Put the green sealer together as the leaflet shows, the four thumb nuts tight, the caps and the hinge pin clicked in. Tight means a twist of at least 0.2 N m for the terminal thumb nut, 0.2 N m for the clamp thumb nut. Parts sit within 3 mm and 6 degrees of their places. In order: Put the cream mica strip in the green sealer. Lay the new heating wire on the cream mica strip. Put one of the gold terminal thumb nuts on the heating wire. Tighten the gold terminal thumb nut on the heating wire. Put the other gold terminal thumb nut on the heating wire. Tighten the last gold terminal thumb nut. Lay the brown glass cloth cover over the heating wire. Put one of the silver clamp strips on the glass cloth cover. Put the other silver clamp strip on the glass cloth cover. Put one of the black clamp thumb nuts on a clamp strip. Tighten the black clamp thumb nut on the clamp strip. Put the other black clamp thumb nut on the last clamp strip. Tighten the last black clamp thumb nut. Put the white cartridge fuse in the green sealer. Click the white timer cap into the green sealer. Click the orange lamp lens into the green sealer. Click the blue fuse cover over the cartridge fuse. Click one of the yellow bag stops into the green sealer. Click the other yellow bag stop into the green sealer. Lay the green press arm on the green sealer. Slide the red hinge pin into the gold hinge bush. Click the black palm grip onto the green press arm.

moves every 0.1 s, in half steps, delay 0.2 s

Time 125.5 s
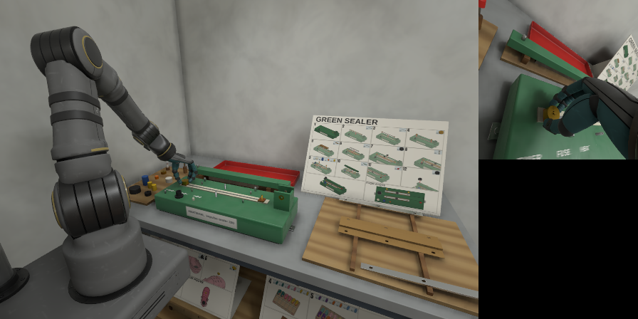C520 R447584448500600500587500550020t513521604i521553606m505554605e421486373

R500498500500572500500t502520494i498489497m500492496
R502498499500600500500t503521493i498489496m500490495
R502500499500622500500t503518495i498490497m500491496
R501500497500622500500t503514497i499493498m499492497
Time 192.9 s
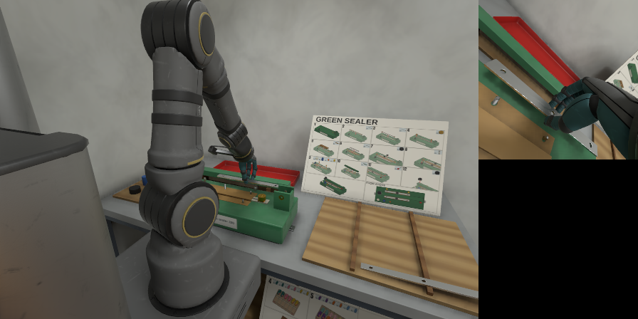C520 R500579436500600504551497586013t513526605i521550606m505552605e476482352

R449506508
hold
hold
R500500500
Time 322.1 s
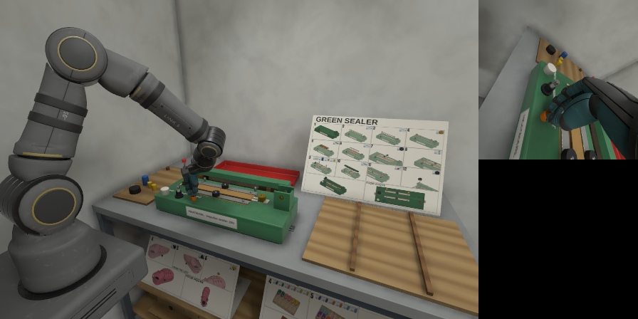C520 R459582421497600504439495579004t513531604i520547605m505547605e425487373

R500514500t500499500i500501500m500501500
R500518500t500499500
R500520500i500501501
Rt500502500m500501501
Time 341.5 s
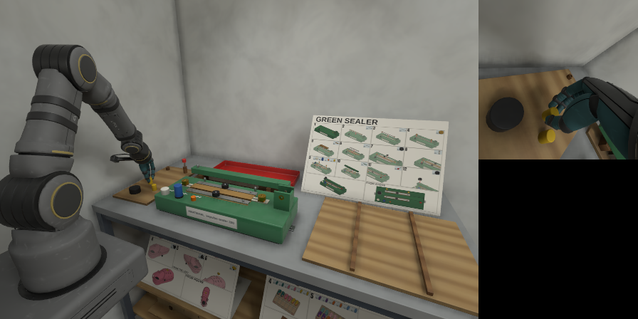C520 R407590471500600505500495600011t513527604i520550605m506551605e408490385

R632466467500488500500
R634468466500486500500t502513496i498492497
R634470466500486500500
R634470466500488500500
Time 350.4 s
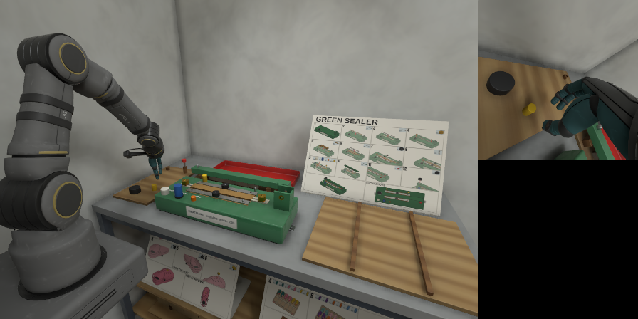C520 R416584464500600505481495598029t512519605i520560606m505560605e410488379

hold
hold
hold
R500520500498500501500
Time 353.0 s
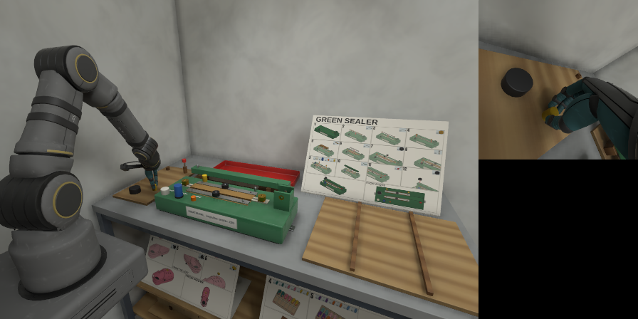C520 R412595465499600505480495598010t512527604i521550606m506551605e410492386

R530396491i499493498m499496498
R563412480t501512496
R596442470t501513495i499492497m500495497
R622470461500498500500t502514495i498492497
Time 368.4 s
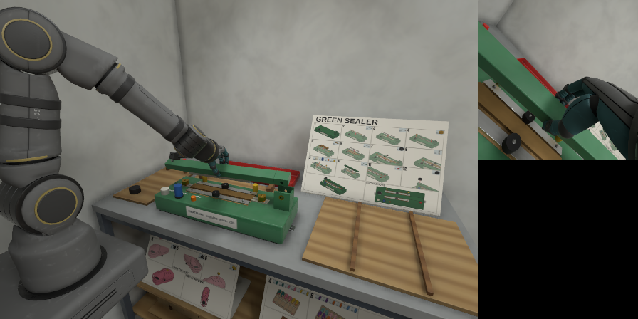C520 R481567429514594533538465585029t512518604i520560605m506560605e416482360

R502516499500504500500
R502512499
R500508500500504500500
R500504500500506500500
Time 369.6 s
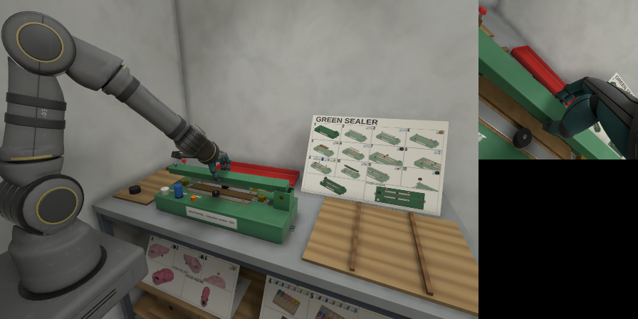C520 R481573431509598519547479586029t512518604i520559605m506560605e417483364

R504514502484500508500
R503516501491498505500
R502518499
R503518498500498500500
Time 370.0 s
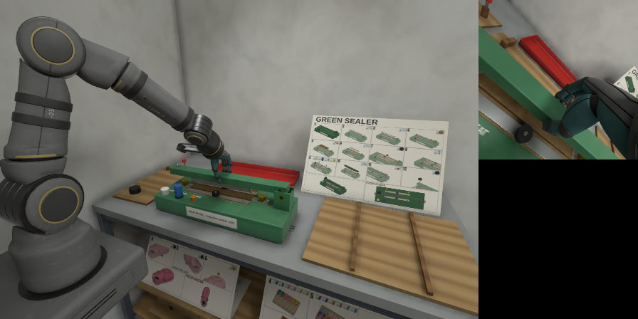C520 R482574431502600505548495588029t512518604i520560605m506560605e418484368

R509512495
R515506493
R513504494
R510504497
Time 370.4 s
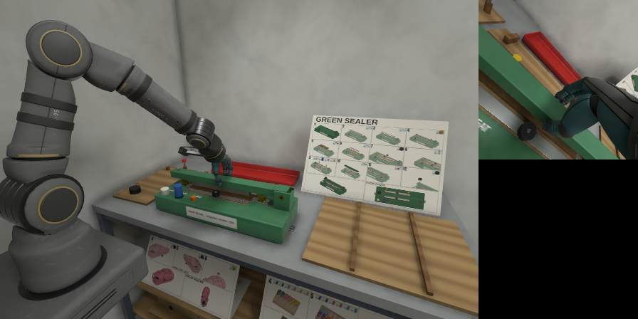C520 R483577431502600503547496588029t513518604i520560605m506560605e420485370

R505504497500500500500
hold
R503502498
hold
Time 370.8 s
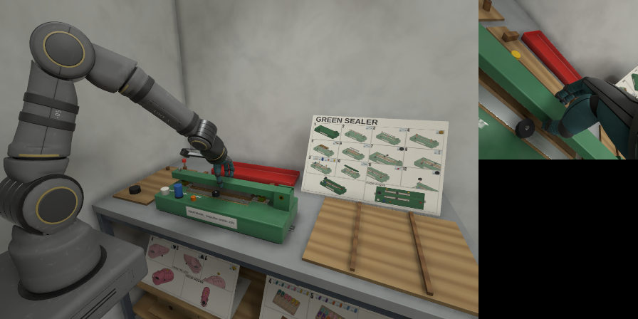C520 R484578430502600504546496588029t513518604i520560605m506560605e421486371

hold
R503504498t501516496i499493498m499492498
Rt501500500i500499500m500499500
Rt500499500i500501500m500501500
Rt500498500i500501500m500501500
Rt499498500i500502500m500502500
Rt500498500i500502500m500502500
Rt499493500i500508500m500508500
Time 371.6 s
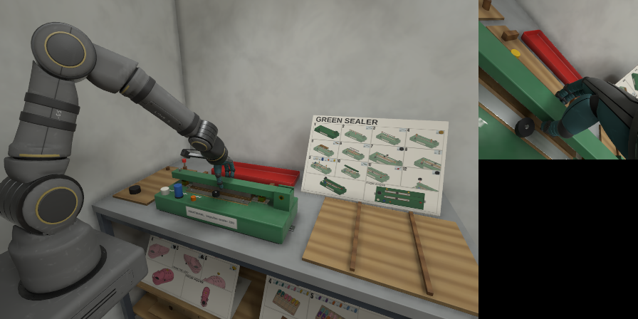C520 R484579430502600504546496588033t514516605i520562606m506562606e421486371

Rt499495500i500506500m499506500
Ri500503500m499503500
hold
Rt500501500
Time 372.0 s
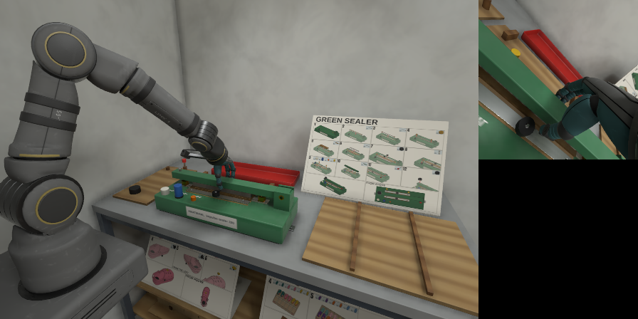C520 R484579430502600503547496588046t513510605i520568606m506569606e421486371

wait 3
R501498502
R501496502
R500486500
R502474499
R502464499
R502460499
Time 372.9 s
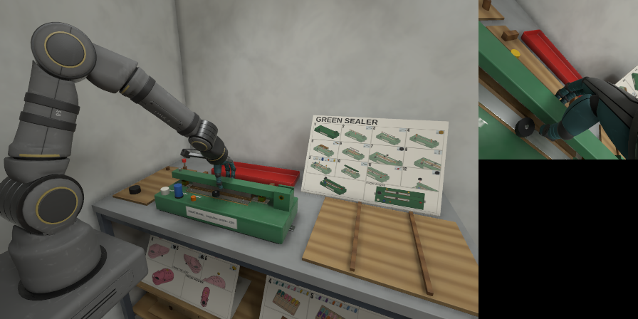C520 R484578430502600503547496588044t513511605i520568606m505568606e421486371

R500468500
hold
hold
hold
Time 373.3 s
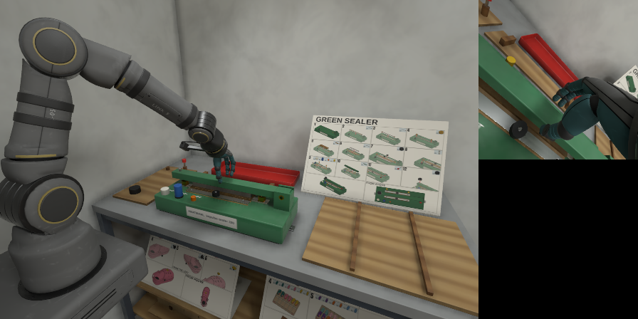C520 R484572430502600504547496588044t513511605i520568606m505568606e419484368

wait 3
R501498502
hold
hold
R501500502
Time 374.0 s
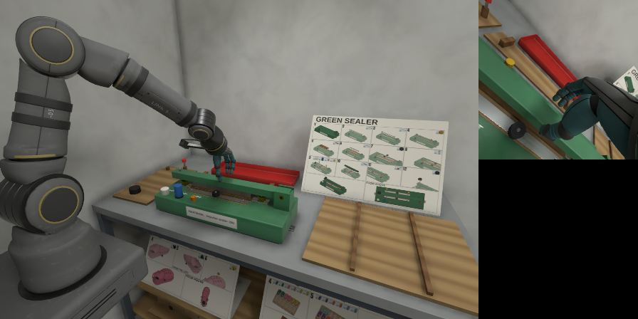C520 R484571430502600503547496588044t513511605i520568606m505568606e418484367

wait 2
R486490523500502500500t500505500i500494500m500494500
R468482548500506500500
R447484579500510500500t500505500m500494500
R436494595502514499500i499497499m500497499
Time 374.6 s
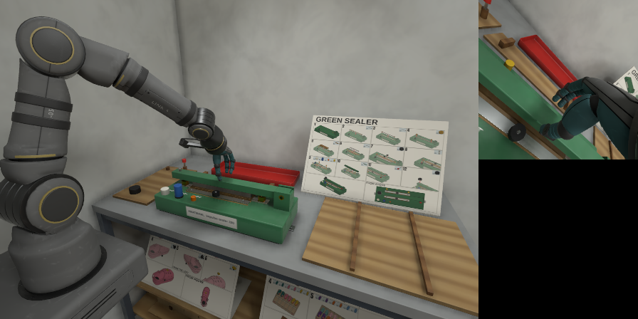C520 R483571432502600503547496588040t513513605i520565606m505565606e418484367

R429504606502516499500t501512498i499493499m500494498
R425508611502518499500t500502499i500498499m500498499e451520565
R424508614502518499500t500499500i500501500m500501500
R424506614502518499500
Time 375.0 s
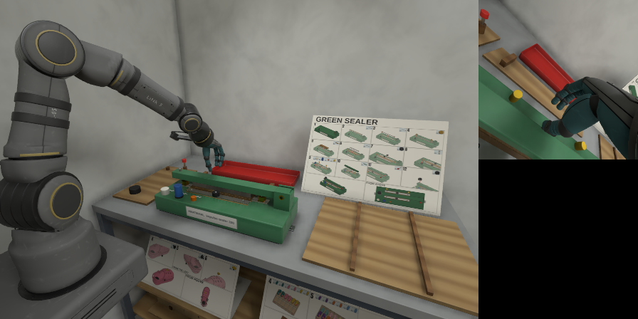C520 R473570447502600503554496584026t513521604i520559605m505559605e414485371

R423506612502518499500
R425508611502518499500
R425508611503518498500
R425508611503518498500
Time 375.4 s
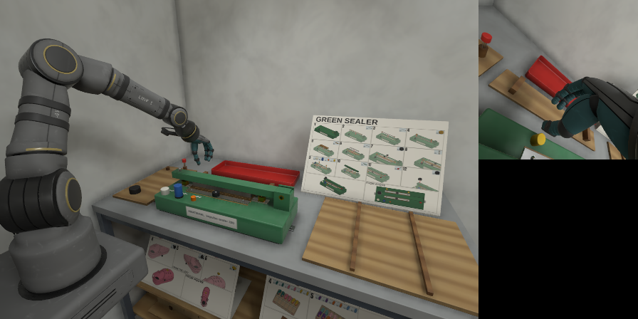C520 R461571466503600503562496578031t513518604i520561605m505561605e404490384

R425508611502518499500
R425508611502516499500
R425508611502516499500
R427510607502516499500
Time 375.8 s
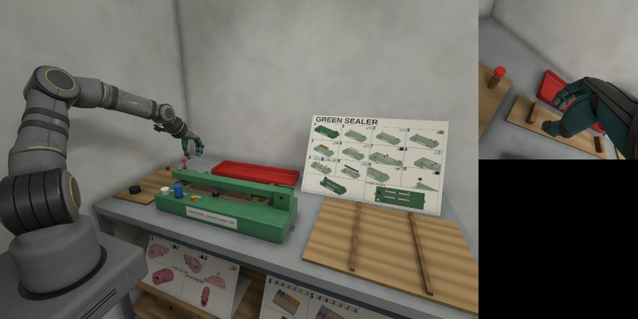C520 R448572484504600504570495572031t513518604i520561605m505561605e391502397

R439514591502514499500
R453518569502510499500
R471514541503506501500
hold
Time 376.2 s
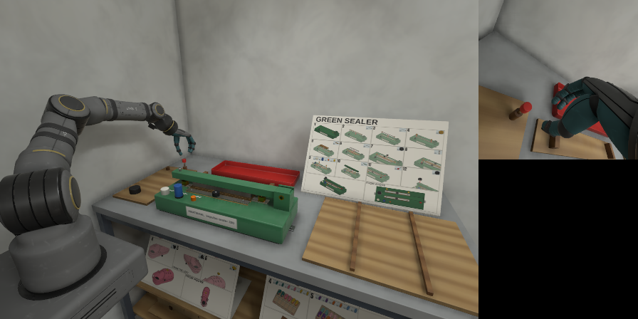C520 R437574501505600503576494565031t513518604i520561605m505561605e388518407

hold
hold
hold
hold
hold
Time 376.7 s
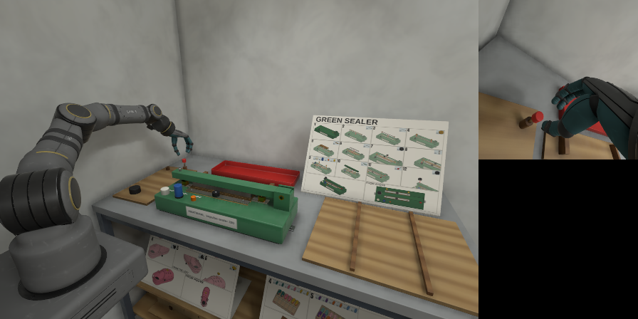C520 R434576505505600504577493564031t513518604i520561605m505561605e389524410

R503498498
hold
R503498498
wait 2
R500520504
R500540507
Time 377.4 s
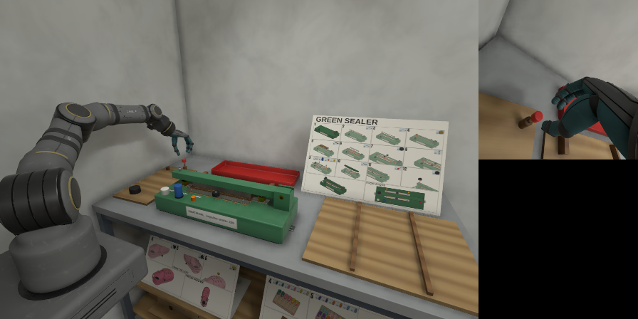C520 R434576505505600504577493564031t513518604i520561605m505561605e389523410

R500554507
R500550504
R500534500
hold
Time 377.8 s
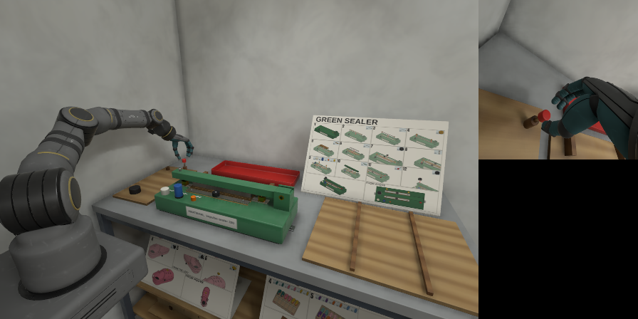C520 R434582506505600504577493564031t513518604i520561605m505561605e389526411

hold
hold
hold
Rt500505500i500496500m500496500
hold
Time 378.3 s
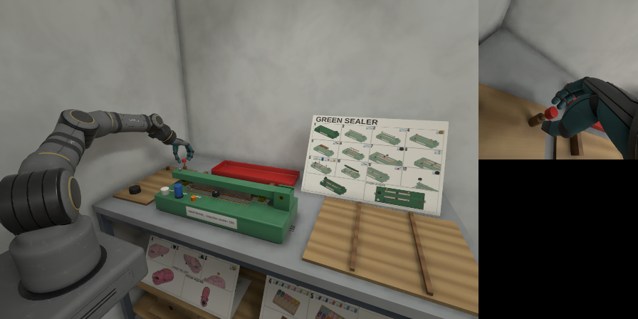C520 R434585506505600504577493564031t513518604i520561605m505561605e389528411

Rt500505500i500496500m500496500
Rt500504500i500496500m500496500
Rt500504500i500496500m500496500
Rt500504500i500496500m500496500
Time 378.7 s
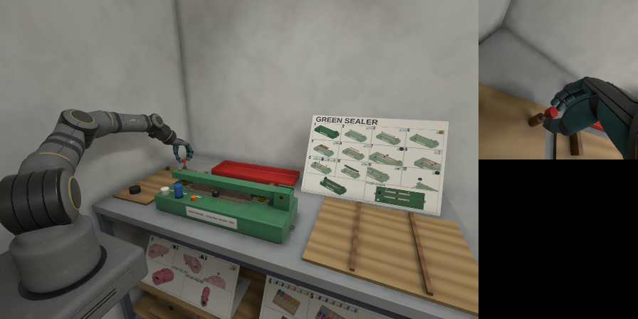C520 R434585506505600504577493564022t513522604i520557605m505557605e389528411

Rt500504500i500496500m500496500
Rt500504500i500496500m500496500
Rt500499500i500501500m500495500
Ri500501500m500495500
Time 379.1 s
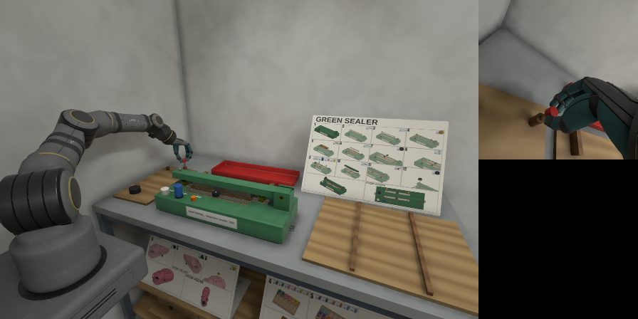C520 R434585506505600504577493564014t513526605i520553605m505552605e389528411

Rt500505498i500498499m500499499
Rt501514496i499494498m500498498
hold
Rt500510497i499495499m500497498
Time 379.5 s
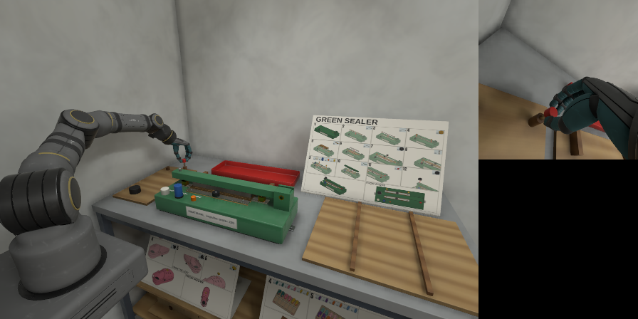C520 R434585506505600504577493564013t513526604i520552605m505550605e389528411

R502486499t501511497i499494499m500495498
R503460501t501512496i499492498m499494497e498494497
R517442490505506501500t501513496e494474490
R538442470514514508500e486454478
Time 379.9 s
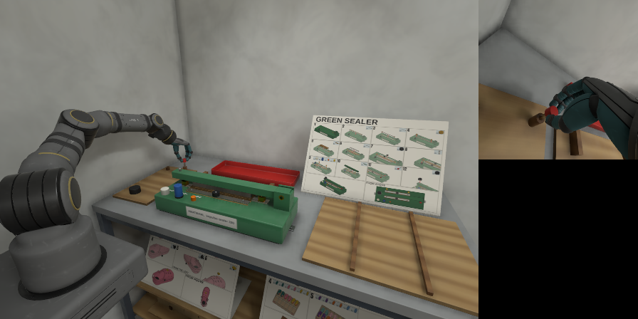C520 R434584506505600504577493564011t513528604i520552605m506551605e389528411

R567456445527526517500m500495498
R591470423535536523500i498492497
R607480411542542526500t502514495i498491497
R613486405543546528500t502515495m500494498
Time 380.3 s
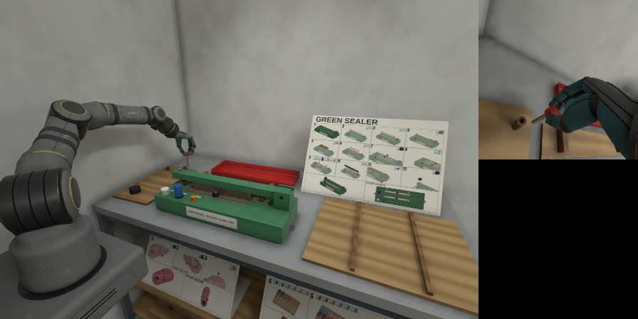C520 R440576501501599513583492556010t512529604i520552605m505550604e388522409

R614488403544546530500t503517494i498490497
R611488402544548530500m500493497
R610488400544546530500i498489496
R605490396544546530500
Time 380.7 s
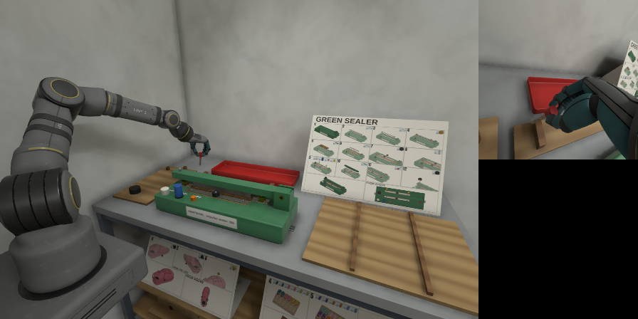C520 R458573487492592539595495532010t513529604i520552605m505550604e390508401

R597490399541544529500
R583492405536540525500
R569490413531534521500
R561490416530532519500
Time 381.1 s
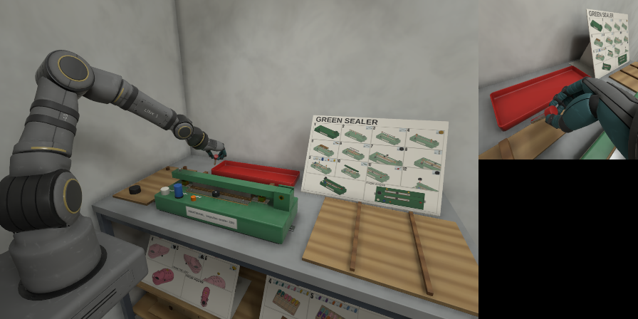C520 R475571471491578562600507506009t513529604i520552605m505549604e405495391

R558488415530530519500
R558486411531532521500
R560486403534534521500
R563488389538538524500
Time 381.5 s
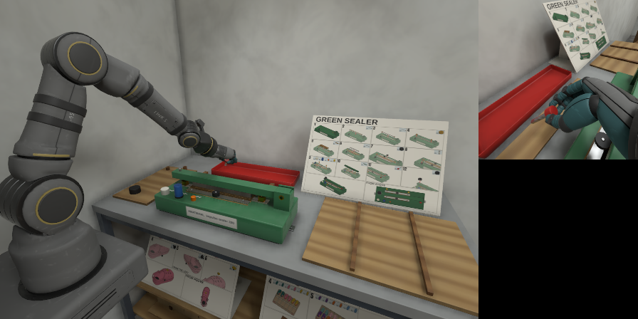C520 R485569457496564576598519490009t513529604i520552605m505549604e421488376

R563490377539540525500
R560490372540540527500
R556492370539540525500
R553492367539540525500
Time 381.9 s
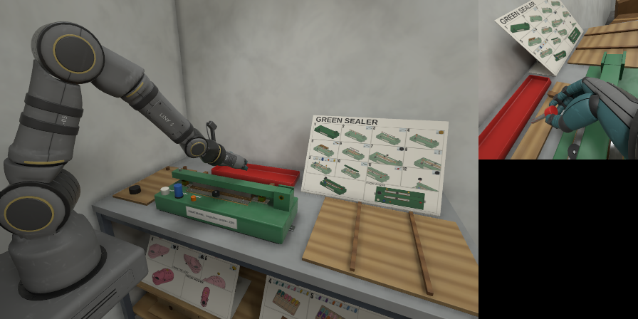C520 R495567439506547588590535475009t513529604i520552605m505549604e428486362

R550492367539538525500m500494498
R547492366539538525500
R547492366539538525500
R548492368538540524500
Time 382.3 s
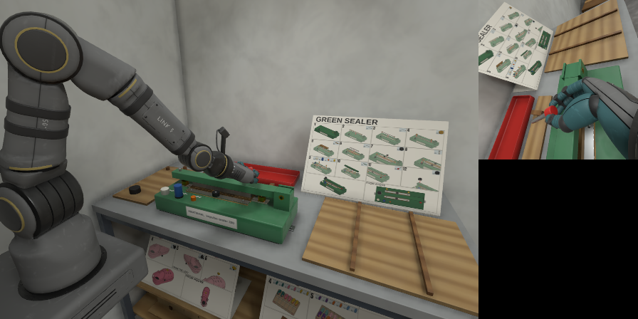C520 R504565418521529593577554466009t513529604i520552605m505549604e428485351

R546500371536538525500e499510433
R544510380535536523500
R535536404528528518500
R524562436519520512500
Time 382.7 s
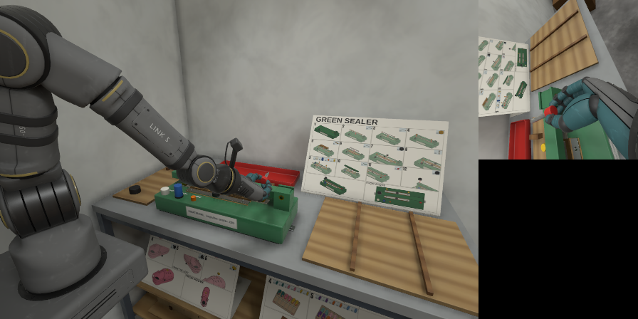C520 R512564396538513592561571465009t513529604i520552605m505549605e427485339

R512578467
R506580487
R502558496
hold
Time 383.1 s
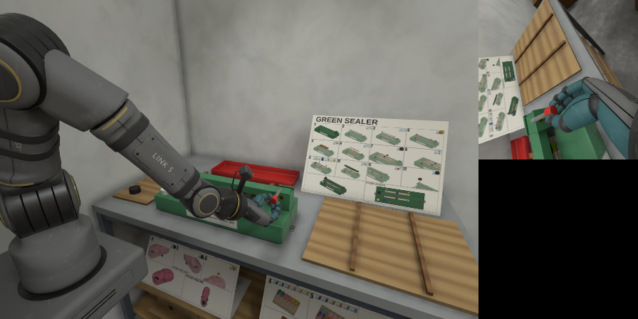C520 R516573386547505588553578467010t513529604i520552605m505549605e433490330

hold
hold
hold
hold
